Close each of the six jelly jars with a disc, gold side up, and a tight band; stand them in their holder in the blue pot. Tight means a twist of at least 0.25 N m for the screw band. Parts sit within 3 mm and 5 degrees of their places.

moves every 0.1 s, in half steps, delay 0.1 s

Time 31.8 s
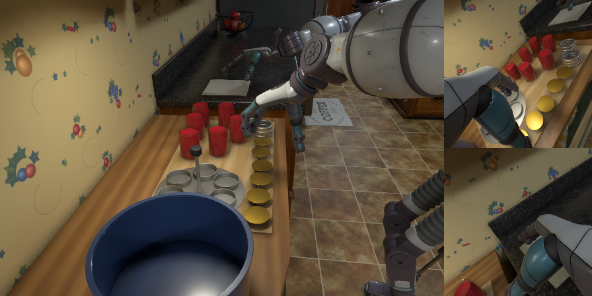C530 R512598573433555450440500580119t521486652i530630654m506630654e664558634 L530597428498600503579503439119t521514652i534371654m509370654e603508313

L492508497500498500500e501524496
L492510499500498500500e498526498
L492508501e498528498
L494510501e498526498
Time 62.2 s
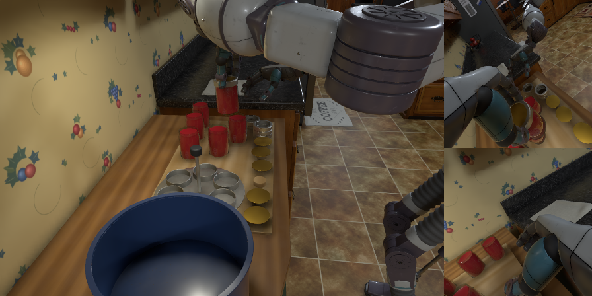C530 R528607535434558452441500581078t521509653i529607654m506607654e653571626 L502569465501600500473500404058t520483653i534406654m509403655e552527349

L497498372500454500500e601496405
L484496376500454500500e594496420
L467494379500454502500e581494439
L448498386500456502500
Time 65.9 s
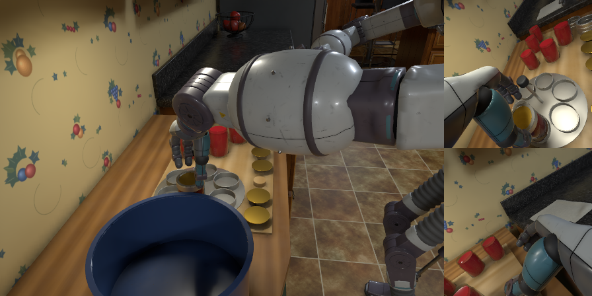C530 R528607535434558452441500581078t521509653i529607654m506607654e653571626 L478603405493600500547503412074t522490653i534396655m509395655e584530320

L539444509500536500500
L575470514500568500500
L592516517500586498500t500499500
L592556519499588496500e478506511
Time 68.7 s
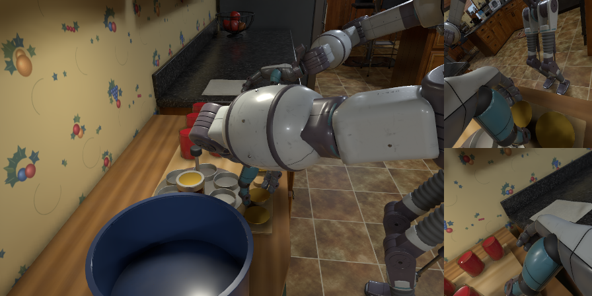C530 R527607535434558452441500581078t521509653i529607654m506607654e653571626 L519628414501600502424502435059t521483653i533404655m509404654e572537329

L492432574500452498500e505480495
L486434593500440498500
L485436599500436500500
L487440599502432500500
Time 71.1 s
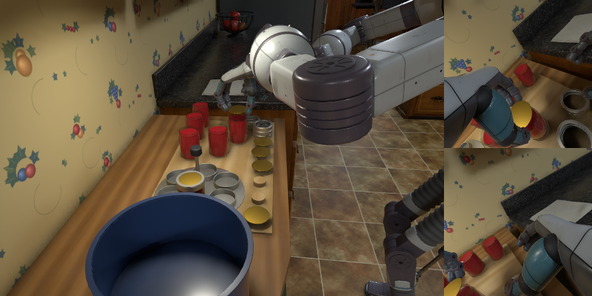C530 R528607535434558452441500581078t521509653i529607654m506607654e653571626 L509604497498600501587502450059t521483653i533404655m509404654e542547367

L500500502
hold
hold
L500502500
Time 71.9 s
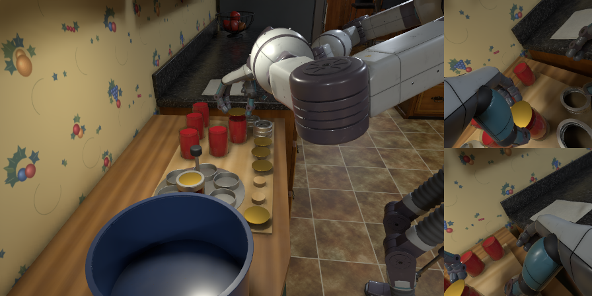C530 R528607535434558452441500581078t521509653i529607654m506607654e653571626 L509607497495600498587503450059t521483653i533404655m509404654e541548369

L500516500
L500506500
hold
hold
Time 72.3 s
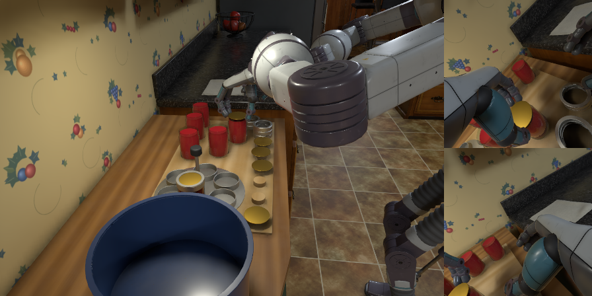C530 R528607535434558452441500581078t521509653i529607654m506607654e653571626 L509610497494600496587504450059t521484654i533405655m509404654e541550370

hold
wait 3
L498500498
hold
L500500500
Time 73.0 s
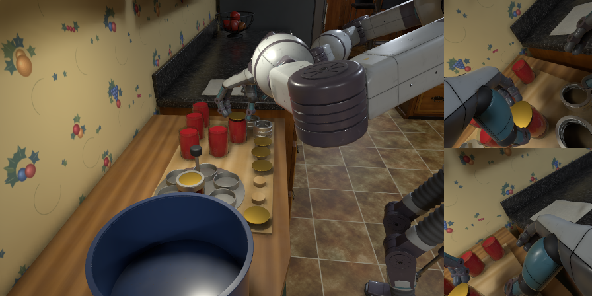C530 R528607535434558452441500581078t521509653i529607654m506607654e653571626 L509610497494600496587504450059t521484654i533405655m509404654e541550369

hold
Lt500499500
L500500500500504500500t501500500i500501500
L500500500500506500500t500501500i500499500m500499500
L500500500500506500500
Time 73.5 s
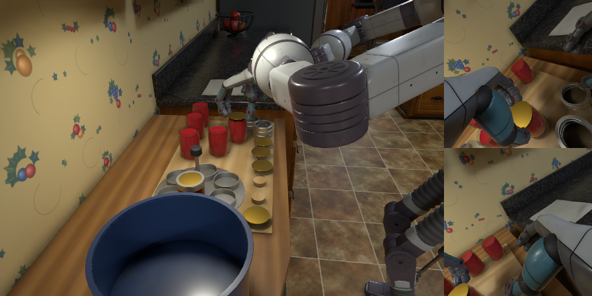C530 R528607535434558452441500581078t521509653i529607654m506607654e653571626 L509610497493600497586504449059t521484654i533405655m509404654e541550369

L500494500t500502500i500498500m500498500e498488498
L500482500500502500500i500498500m500498500
L500470500t500505500i500493500m500494500
L500466500t500506500i500491500m500491500
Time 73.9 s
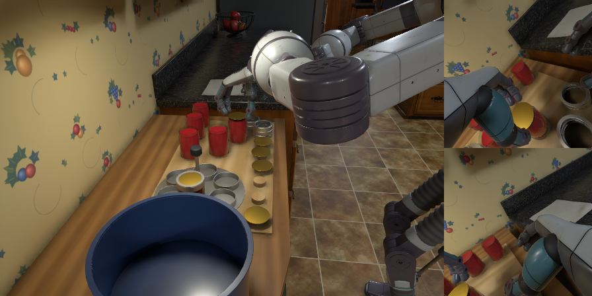C530 R527607535434558452441500581078t521509653i529607654m506607654e653571626 L509607497493600497584504447063t521486654i533402655m509402654e541548368

L506470511
L517484533t500502500
L535506555500498498500
L555522562501496496500e473520562
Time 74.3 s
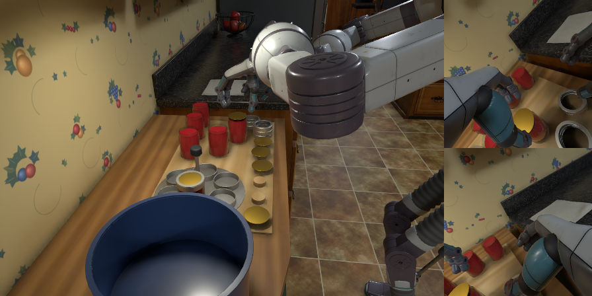C530 R528607535434558452441500581078t521509653i529607654m506607654e653571626 L512602501493600497585504447076t521491654i533394655m509394654e540546371

L571538546503496494500e484526548
L579548513503496494500e502532514
L571550486503496492500e514532488
L555542477505498493500e516524478
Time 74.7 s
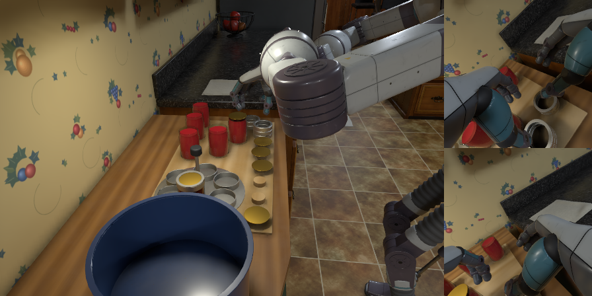C530 R527607535434558452441500581078t521509653i529607654m506607654e653571626 L526610508497600498586501449076t521491654i533394655m509394654e537552380

L533530483
L513514494
hold
hold
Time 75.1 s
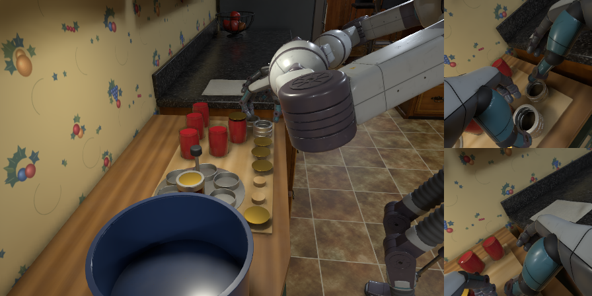C530 R527607535434558452441500581078t521509653i529607654m506607654e653571626 L532615505500600501587501450077t521491654i533394655m509394654e539556376

hold
L500522500t500497500i500503500m500503501
L500540500t500495500i500505500m500505501
L502544500m500505500
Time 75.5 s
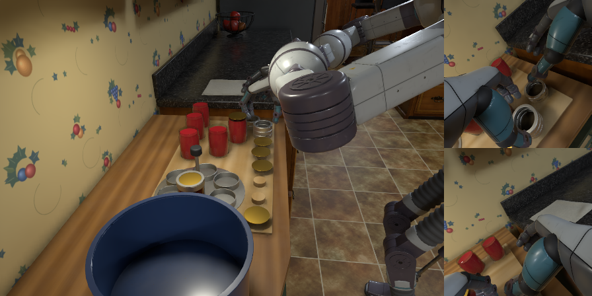C530 R528607535434558452441500581078t521509653i529607654m506607654e653571626 L532618505500600500587500450074t521489654i533396655m509395655e539556376

L500528502t500496500i500505500m500505500
L502514502500502500500t500497500i500505500m500505500
L500506500500504500500t500496500i500505500m500505500
Lt500501500i500505500m500501500
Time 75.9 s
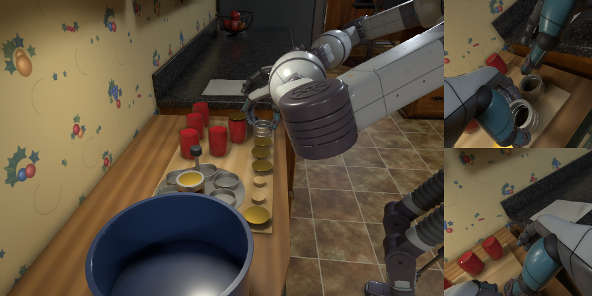C530 R527607535434558452441500581078t521509653i529607654m506607654e653571626 L532623505500600500586500449063t521485654i533402655m509401655e540560376

Lt500500499i500501500m500501500
L500500500t500492499i500503499m500504499
Lt501484498i500505499m500508498
L500496500t501480498i499508499m500509498
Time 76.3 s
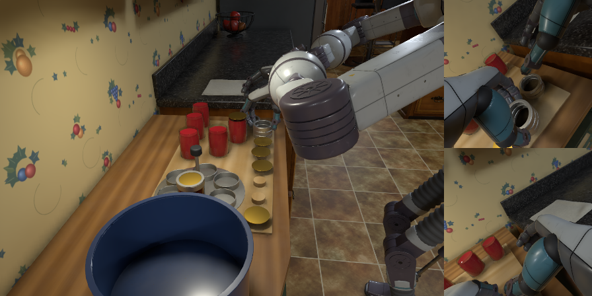C530 R527607535434558452441500581078t521509653i529607654m506607654e653571626 L532623505500600500586500448061t521485653i533404654m509403655e540559376

L500474500e496482499
R501502496 L496446497t501480498i499510499m500511498e492468499
R497508479 L490416496e491454494
R495518457 L481404493e491450490
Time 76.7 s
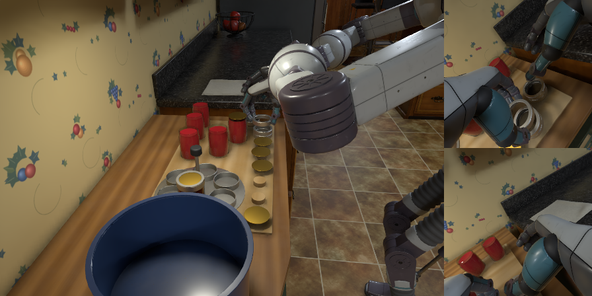C530 R527607535434558452441500581078t521509653i529607654m506607654e653571626 L532616505500600500586500449059t522483653i533404654m509403655e540556376

R489524429 L465396488e494444487
R486534413 L453406480e499448480
R485534406 L431430474e507458473
R487530411 L418456470
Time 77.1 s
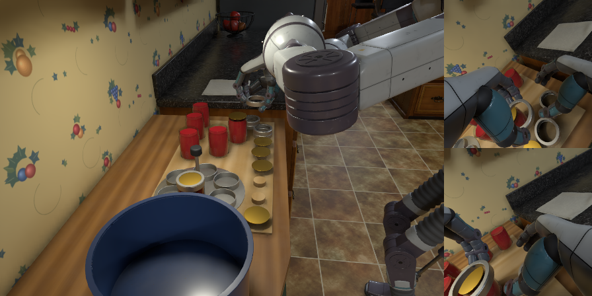C530 R525613520434558452441500581078t521509653i529607654m506607654e643579619 L524596502500600500586500449059t522484653i534405654m509404655e539546373

R490526427e452538449 L424482471
R493518446 L443494478
R496508473 L469498489
L488498496
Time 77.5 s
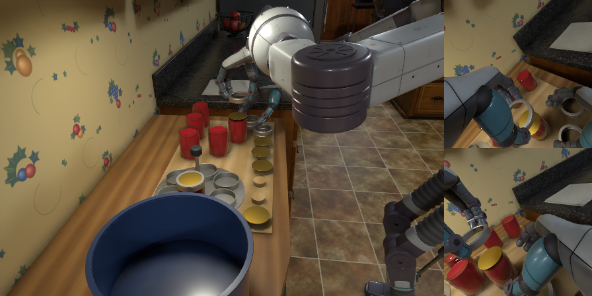C530 R523617506434558452441500581078t521509653i529607654m506607654e633586609 L510593497501600500586499448059t522484653i534405654m509404655e540542368

hold
hold
R482518485t500502500i500498500m500498500 L500502502500484502500
R464534470t500505500i500494500m500495500e471518469 L500502502500464502500
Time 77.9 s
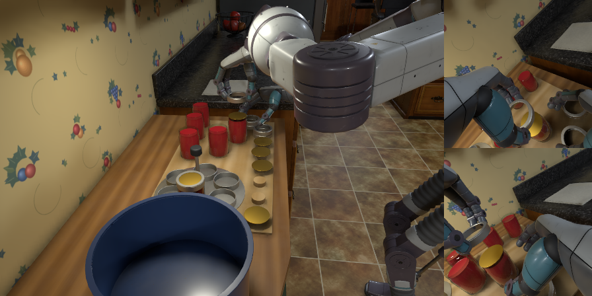C530 R523617506434558452441500581078t521509653i529607654m506607654e633587608 L510593497500600500586500449059t522484653i534405654m509404655e541542367

R454544462e463522457 L500502502500444502500
R453540466t500504500i500495500m500495500e466518460 L498500502498428500500
R462534473t500504500i500495500m500495500 L500500502498412500500
R475524482t500504500i501500500m500495500 L502500500498404500500e462510603
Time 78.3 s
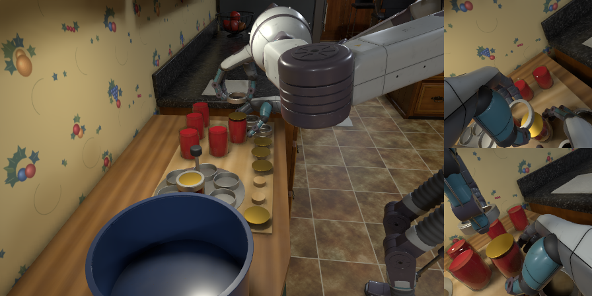C530 R514626499434558452441500581067t521514653i529601654m506601654e626591601 L509593497500600500599500489059t522484653i534405654m509404655e537544376

R488514490t500504500m500495500 L504502501496400499500e460468607
Rt500504500m500501500 L502500500496402499500e460424605
Rt500505500i500496500m500498500 L500496500496406501500e466396596
Rt501516498i499488499m500494499 L500498498496416501500e476392583
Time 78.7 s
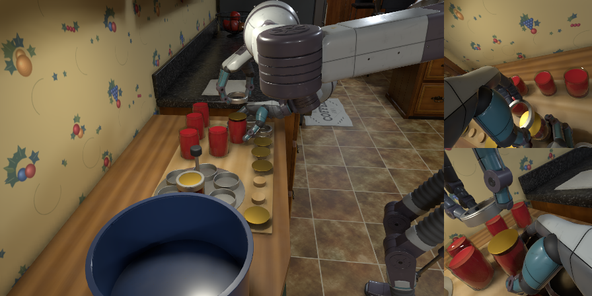C530 R511628497434558452441500581063t521517653i530601654m506599654e624593597 L509593497500600501584499555059t522484653i534405654m509404655e530539395

Rt502526495i499481498m500489498 L500494498496432499500e487410569
R500498500500500498500t502529494i499480497m500489497 L500496498496450499500e494440550
R500486500t502531494i500479497m500487498 L500498498496472497500
R500470500500500498500
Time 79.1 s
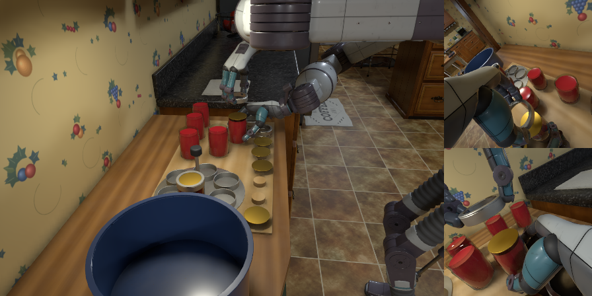C530 R511628497435559452441500581059t521519653i530598654m506598654e624593597 L509593496500600500553500585059t522484653i534405654m509404655e527522408

R500460500500500498500e489480506
R500462500e487476506
R500474500500500498500e491484505
hold
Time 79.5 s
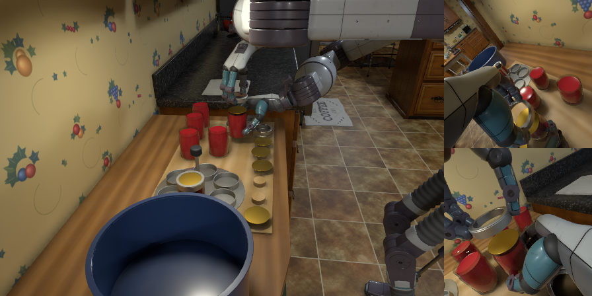C530 R511622497435560453441500581059t521519653i530598655m505598655e622590598 L509593496501600499551501586059t522484653i534405654m509404655e527521409

hold
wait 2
R502498500
L502500500
R502498500
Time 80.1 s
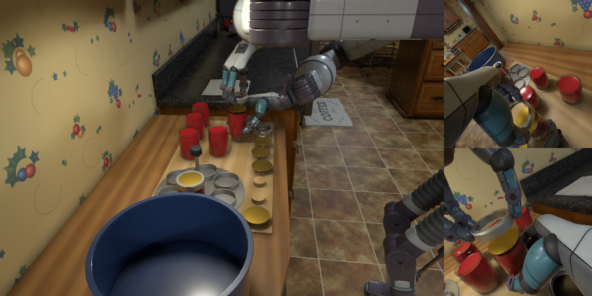C530 R511621497436560453441501581059t521519653i530598655m505598655e621589598 L509593496501600499551501586059t522484653i534405654m509404655e527521409

L502500500
L502500500
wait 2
L500516498502500500500e500486498
L498532498e502476502
L498536498502500500500e501478504
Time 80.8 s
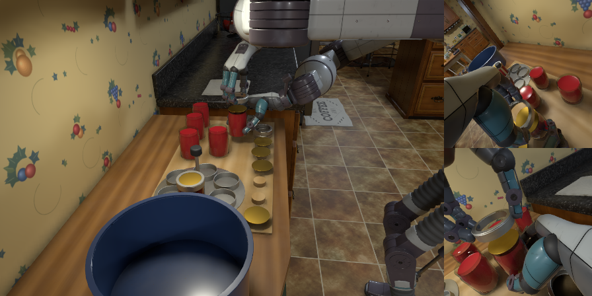C530 R511621497436560453441501581059t521519653i530598655m505598655e621589598 L510594496501600499551500586059t522484653i534405654m509404655e527520410

L498528498e501484506
L500524498e499490504
L500518500e499488504
L502512500e501484506
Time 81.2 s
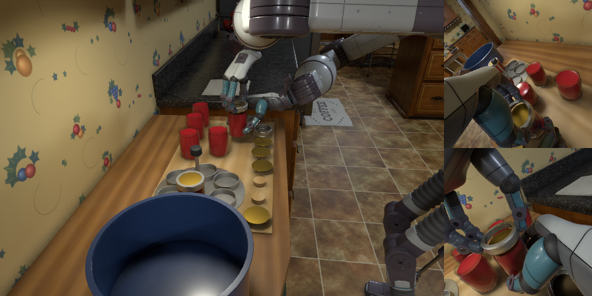C530 R511621497436560453441501581059t521519653i530598655m505598655e621589598 L509600496501600500551500586059t522484653i534405654m509404655e527517411

Rt504531494i499480497m501487497 L502508500e501482506
R502496500 Le501486504
L502506498
hold
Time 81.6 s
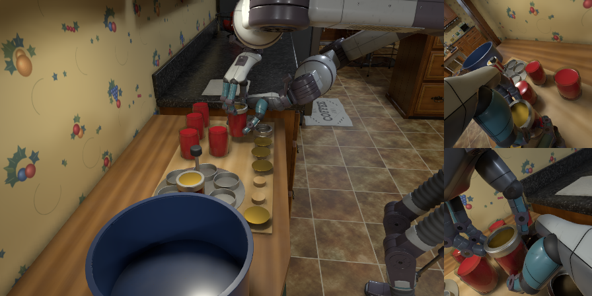C530 R511622497436560453441501581059t520519653i530598655m506598655e621590598 L509602496501600500551500586059t522484653i534405654m509404655e527514412

hold
L500504500500522500500
L500502502500550500500
L500502502502580500500e511478445
